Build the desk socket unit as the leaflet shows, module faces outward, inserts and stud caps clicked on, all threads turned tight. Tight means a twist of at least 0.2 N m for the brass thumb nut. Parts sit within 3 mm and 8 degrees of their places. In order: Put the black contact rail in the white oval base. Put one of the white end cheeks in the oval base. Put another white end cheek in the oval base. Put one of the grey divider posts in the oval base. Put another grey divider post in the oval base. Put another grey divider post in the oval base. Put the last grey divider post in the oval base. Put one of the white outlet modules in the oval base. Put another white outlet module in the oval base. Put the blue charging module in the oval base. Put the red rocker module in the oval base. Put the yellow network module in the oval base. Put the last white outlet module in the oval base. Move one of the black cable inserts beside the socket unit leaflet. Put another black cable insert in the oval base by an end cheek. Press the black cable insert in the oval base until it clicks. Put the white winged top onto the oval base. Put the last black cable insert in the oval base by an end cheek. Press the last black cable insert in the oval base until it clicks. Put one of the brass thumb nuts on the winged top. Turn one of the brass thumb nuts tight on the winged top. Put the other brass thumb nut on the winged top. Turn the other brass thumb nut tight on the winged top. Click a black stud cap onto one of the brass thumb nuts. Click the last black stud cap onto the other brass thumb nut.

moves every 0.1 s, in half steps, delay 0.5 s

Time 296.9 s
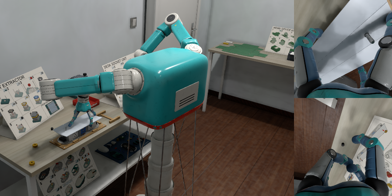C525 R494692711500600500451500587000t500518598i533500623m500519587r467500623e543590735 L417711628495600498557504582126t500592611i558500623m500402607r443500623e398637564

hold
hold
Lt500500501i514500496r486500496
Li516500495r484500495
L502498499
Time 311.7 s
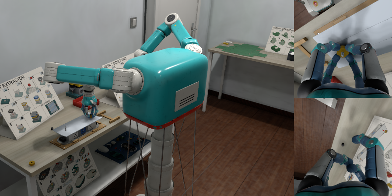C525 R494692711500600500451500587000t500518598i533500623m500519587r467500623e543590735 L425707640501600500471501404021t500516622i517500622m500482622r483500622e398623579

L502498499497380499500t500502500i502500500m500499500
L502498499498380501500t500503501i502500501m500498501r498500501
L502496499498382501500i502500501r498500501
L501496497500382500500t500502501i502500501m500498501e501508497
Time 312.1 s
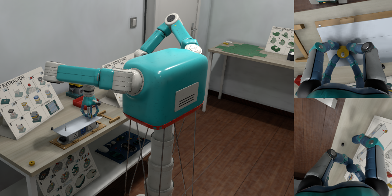C525 R494692711500600500451500587000t500518598i533500623m500519587r467500623e543590735 L425707640501600500515500401027t500519622i520500622m500480622r480500622e399623580

L502496499500380500500
L502498499497380499500r499500500
L501498497497382499500
L502498499498382501500e500508496
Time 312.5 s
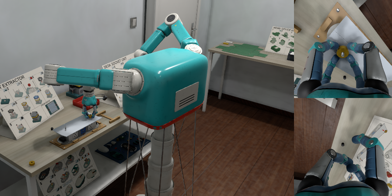C525 R494692711500600500451500587000t500518598i533500623m500519587r467500623e543590735 L425707640501600500586499449030t500521622i521500622m500478622r478500622e398626579

L502496499498380501500
L502496499497382499500
L502498499497382499500
L502498499498380501500e500508496
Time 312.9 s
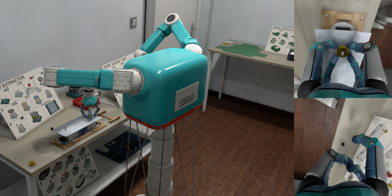C525 R494692711500600500451500587000t500518598i533500623m500519587r467500623e543590735 L425707640502600500594498535033t500523623i523500623m500477623r477500623e398628577

L502498499498380501500
L501496497498382501500
L501498497497382499500
L500498500497382499500
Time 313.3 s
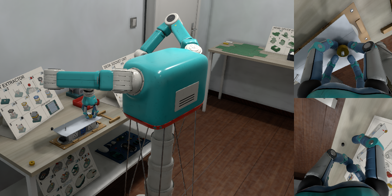C525 R494692711500600500451500587000t500518598i533500623m500519587r467500623e543590735 L425707639502600500532500595033t500523623i523500623m500477623r477500623e398630576

L502498499498380501500e502510499
L502496499498380501500
L502496499497382499500
L502498499497382499500
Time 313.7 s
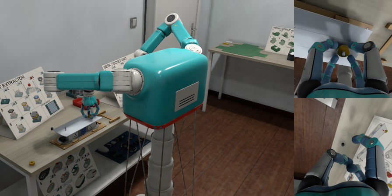C525 R494692711500600500451500587000t500518598i533500623m500519587r467500623e543590735 L425707639501600500447501585033t500523623i523500623m500477623r477500623e398632575

L502498499498382501500
L502498499498390501500e502510499
L502496499500430500500
L502496499500474500500
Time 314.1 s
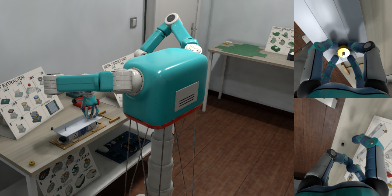C525 R494692711500600500451500587000t500518598i533500623m500519587r467500623e543590735 L425707639501600500401501512033t500523623i523500623m500477623r477500623e399635574

hold
hold
Lt500496500i496500500m500504500r504500500
L502498499500504500500i495500500m500505500r505500500
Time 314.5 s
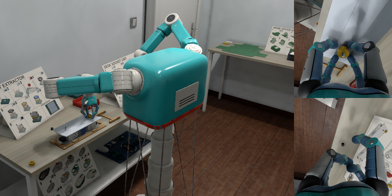C525 R494692711500600500451500587000t500518598i533500623m500519587r467500623e543590735 L425707639501600500426501433033t500523623i523500623m500477623r477500623e399639573

L502498499500512500500t500495500i495500500m500505500r505500500
L502498499500526500500t500496500i495500500m500505500r505500500
L502498499502562499500t500494497i490500495m500510495r511500495
L502498499502598499500t500487493i480500488m500521488r522500488
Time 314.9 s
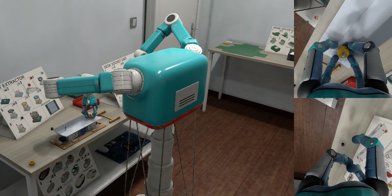C525 R494692711500600500451500587000t500518598i533500623m500519587r467500623e543590735 L425707639501600500434501424033t500523623i523500623m500477623r477500623e399639573

L501496497503614501500t500489493i484500490m500518489r519500489
L502496499503618501500m500517491
L502494499503620501500t500488493i483500490m500519489r520500488
L502494499503620501500t500486493i480500489m500521488r522500487e498478508
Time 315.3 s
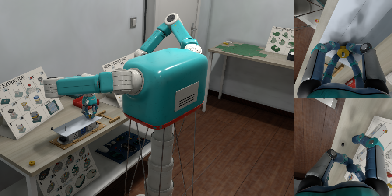C525 R494692711500600500451500587000t500518598i533500623m500519587r467500623e543590735 L425707639501600500423501436023t500517623i517500623m500481624r480500624e399638573

L502494499503618501500t500485492i478500487m500523486r524500485
L502494499503618501500t500484491i478500486m500524485r525500485
L502494499503618501500t500485491
L502494499503620501500i479500487m500523486r524500485
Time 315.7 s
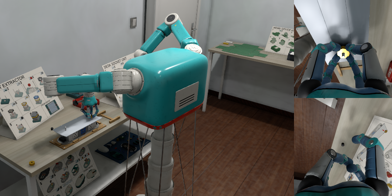C525 R494692711500600500451500587000t500518598i533500623m500519587r467500623e543590735 L425708639502600500401502515020t500516621i515500621m500483622r482500622e399636574

L502494499503620501500t500483489i476500484m500526483r527500482
L502494496503618501500t500484491i477500486m500524485r525500484
L502494496502618499500t500485491i479500487m500523486r524500485e500480507
L502494496502618499500t500482490i475500484m500526483r528500482
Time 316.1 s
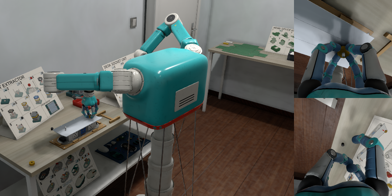C525 R494692711500600500451500587000t500518598i533500623m500519587r467500623e543590735 L425708639501600500449501586019t500516622i515500621m500484622r482500622e398633575

L502494496503618501500t500480487i472500480m500529479r530500478
L502496496503620501500t500478485i469500477m500532476r533500475
L502496496501620502500
L500494496501618502500
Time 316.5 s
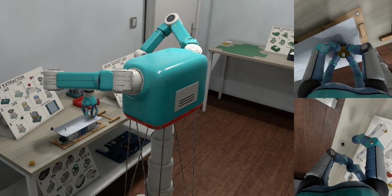C525 R494692711500600500451500587000t500518598i533500623m500520587r467500623e543590735 L425708640501600500535499594019t500516621i515500621m500484622r483500622e398631576

L500494496502618499500t500478485r533501475
L500494496502618499500
L500496496503618501500t500477485i468501476m500532476r533501475e500484504
L500496496501618502500
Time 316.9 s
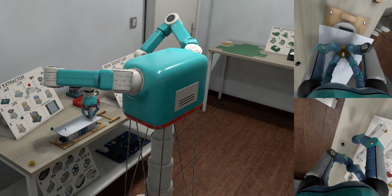C525 R494692711500600500451500587000t500518598i533500623m500519587r467500623e543590735 L425708640501600500595499532019t500516621i515500621m500484622r483500622e398628577

L500494496501620502500
L498494497502620499500
L498496497502618499500
L498496497501610502500
